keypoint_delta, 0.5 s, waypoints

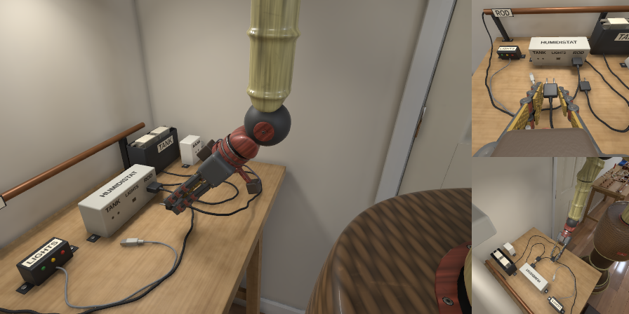R -132 365 515, -67 71 21, 29 0 96, 33. Camera 470, -1 45 89, 100 2 0

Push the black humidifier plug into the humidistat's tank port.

R417526479511499542493499478
